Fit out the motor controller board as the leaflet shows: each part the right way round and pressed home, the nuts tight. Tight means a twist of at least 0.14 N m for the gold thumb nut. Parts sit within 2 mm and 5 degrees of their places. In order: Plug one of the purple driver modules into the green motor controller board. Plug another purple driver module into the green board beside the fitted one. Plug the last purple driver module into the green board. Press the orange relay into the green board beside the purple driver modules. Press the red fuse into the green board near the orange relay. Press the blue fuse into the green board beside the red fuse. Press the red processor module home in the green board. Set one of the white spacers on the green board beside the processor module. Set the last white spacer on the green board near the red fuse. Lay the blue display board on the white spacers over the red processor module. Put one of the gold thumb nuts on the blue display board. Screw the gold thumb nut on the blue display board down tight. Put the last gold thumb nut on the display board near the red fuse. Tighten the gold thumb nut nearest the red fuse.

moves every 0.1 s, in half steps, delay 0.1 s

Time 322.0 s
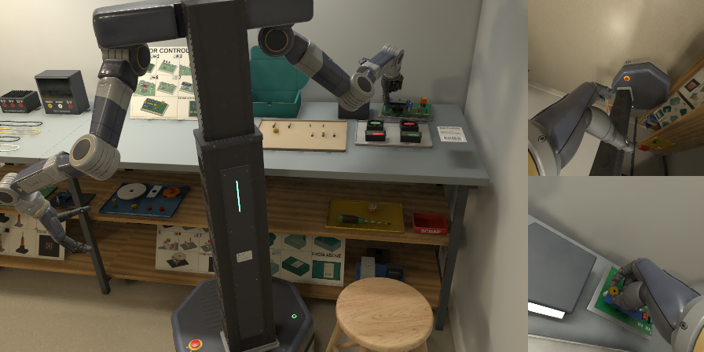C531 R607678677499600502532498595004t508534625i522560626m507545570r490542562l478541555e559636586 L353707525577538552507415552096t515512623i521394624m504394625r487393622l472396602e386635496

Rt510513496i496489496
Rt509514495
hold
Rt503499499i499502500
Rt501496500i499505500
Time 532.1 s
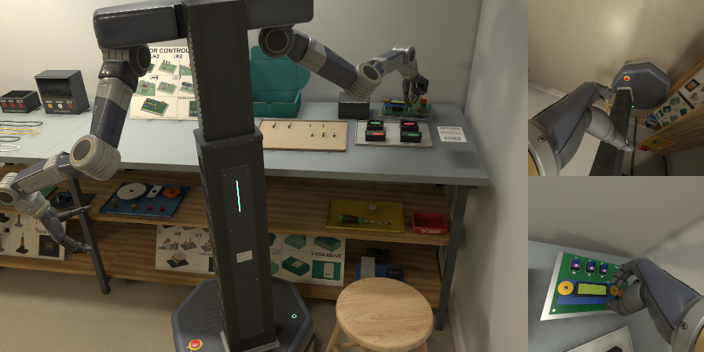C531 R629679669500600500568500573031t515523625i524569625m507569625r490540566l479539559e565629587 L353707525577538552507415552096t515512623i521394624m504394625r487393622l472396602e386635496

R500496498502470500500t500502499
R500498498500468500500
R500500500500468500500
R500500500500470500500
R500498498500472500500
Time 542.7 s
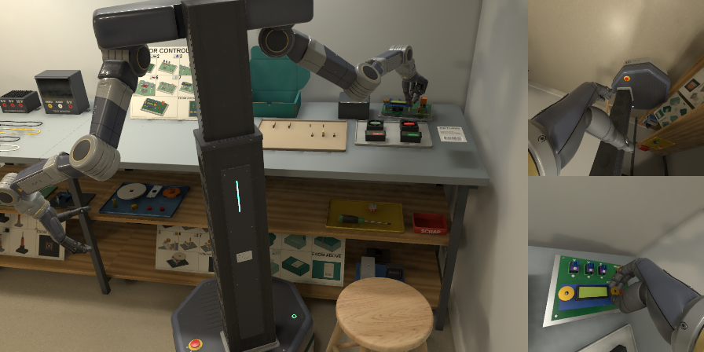C531 R628679670500600501576499566010t508535623i524558624m505561625r490543556l478542551e564629588 L353707525577538552507415552096t515512623i521394624m504394625r487393622l472396602e386635496

hold
hold
R500498502500498500500t508518494i498494498m500491496
R500498502500496500500t499500500i500499500m500499500
R500498500500492500500t499499500i500501500m500501500
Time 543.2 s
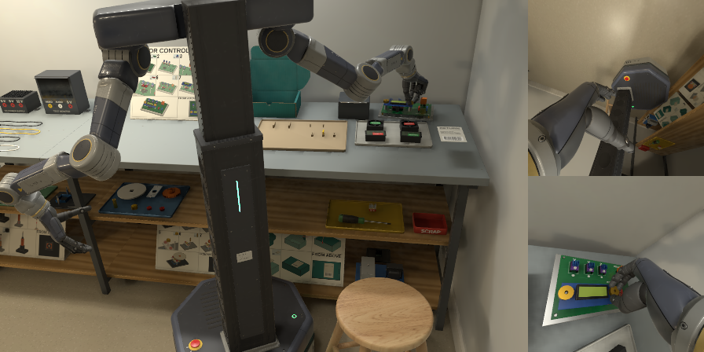C531 R628678670500600500575500567011t509534623i524559625m505561625r490543556l478542551e565629587 L353707525577538552507415552096t515512623i521394624m504394625r487393622l472396602e386635496

R502498500500490498500t500498500i500503500m500503500
R502498498500490498500t501497500i500504500m500504500
R500498498500490500500t503492500i500509500m500508500r500499502l500499501
R500498498500490500500t505484500i500517500m501514500r500497503l501497503
R500498498500488500500t505487500i500513500m501510500r500498506l501498505
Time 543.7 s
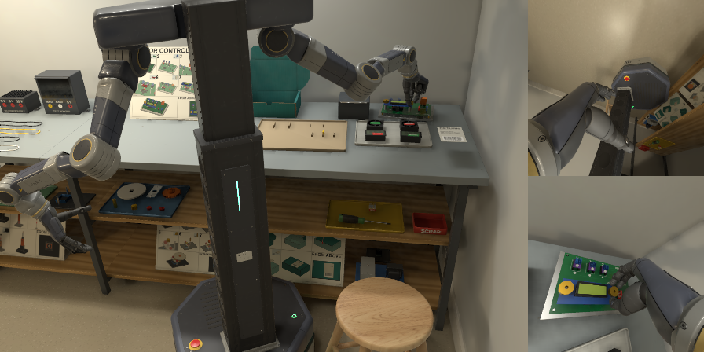C531 R629678670501600500568499573025t510527624i524566625m505568625r490542557l478541551e565628587 L353707525577538552507415552096t515512623i521394624m504394625r487393622l472396602e386635496

R500496498500490500500t504492500m501506500r500499504
R500490498500492500500r500500503l500500502
R500484498500492500500r500500502l500500502
R500478500500492500500t501500501i500500501r500500502
R500474500r500500502
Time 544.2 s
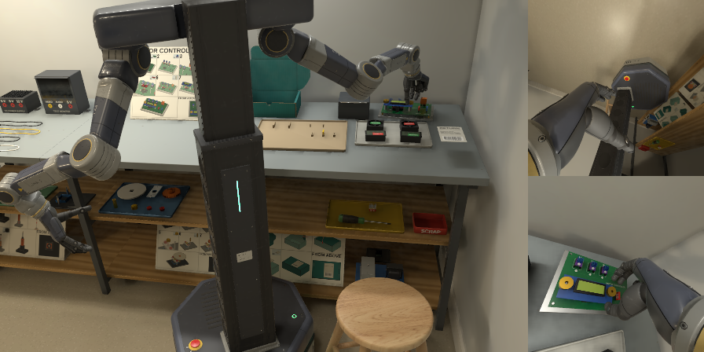C531 R629676669501600500561499579046t515516624i524576625m506577625r490540562l479539557e565627587 L353707525577538552507415552096t515512623i521394624m504394625r487393622l472396602e386635496

R495470497m501500500r500500502l500500502
R482456481r500500502e499502476
R466444464r500500502e488518462
R447438444500494502500l501500501e478530445
R433440429500488502500e473528432
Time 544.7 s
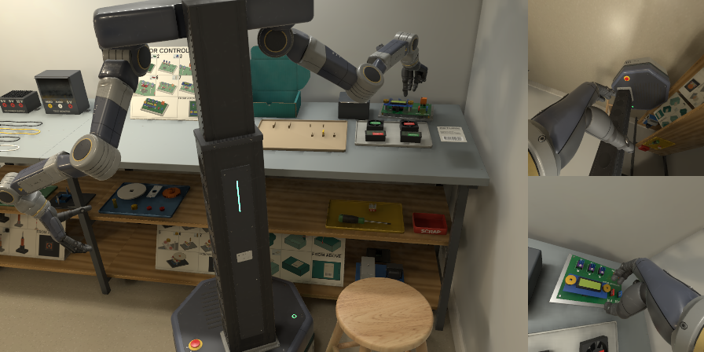C531 R624664664501600500560499580045t515516625i524576626m507577625r490540565l478539559e565627582 L353707525577538552507415552096t515512623i521394624m504394625r487393622l472396602e386635496

R433450427500490500500
R437460434498492500500
R448472448498492502500
R461478459498494502500
R472486473498496502500
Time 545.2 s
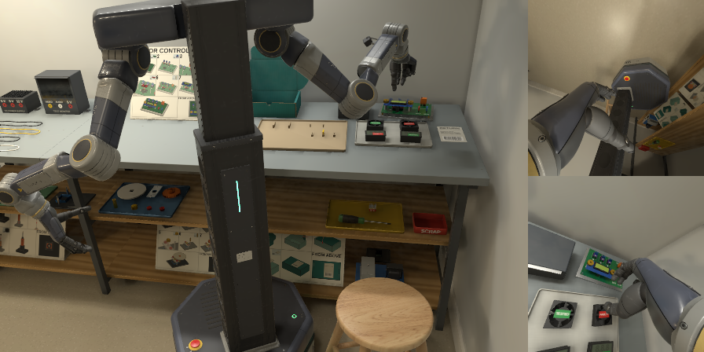C531 R608653647501600501553498585045t515516625i524576626m507577625r490540566l479539559e558633565 L353707525577538552507415552096t515512623i521394624m504394625r487393622l472396602e386635496

R483492485
R492496493
hold
R500500500
hold
hold
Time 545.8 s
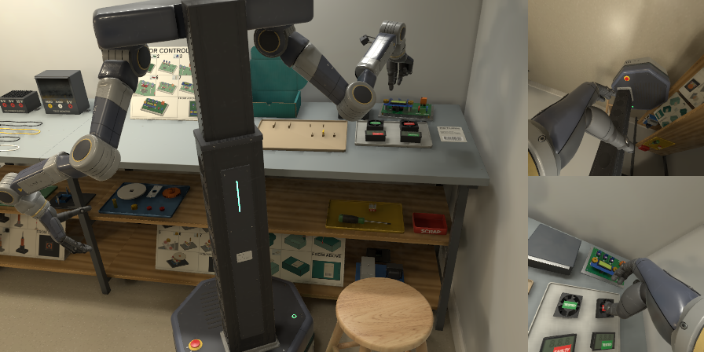C531 R605651643500600500552500586045t515516625i524576626m507577625r490540566l479539559e556634561 L353707525577538552507415552096t515512623i521394624m504394625r487393622l472396602e386635496

hold
hold
R498500502
hold
hold
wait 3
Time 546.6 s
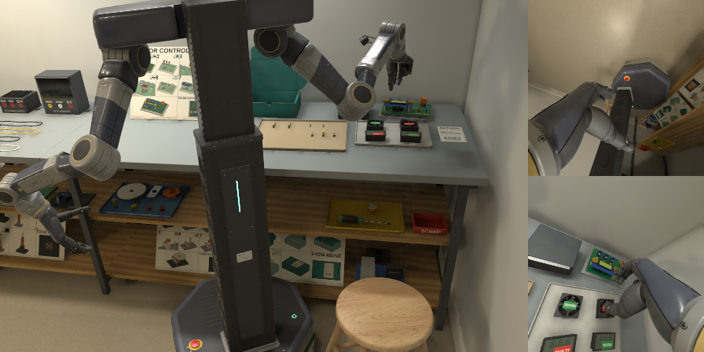C531 R604651644500600500552500586045t515516625i524576626m507577625r490540566l479539559e556634561 L353707525577538552507415552096t515512623i521394624m504394625r487393622l472396602e386635496

hold
hold
hold
hold
hold
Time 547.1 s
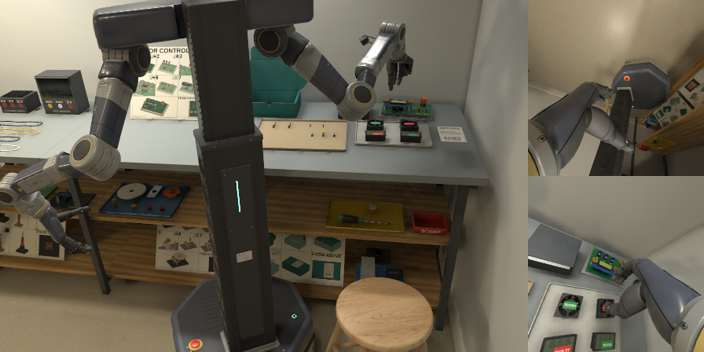C531 R604651644500600500552500586045t515516625i524576626m507577625r490540566l479539559e556634561 L353707525577538552507415552096t515512623i521394624m504394625r487393622l472396602e386635496

done
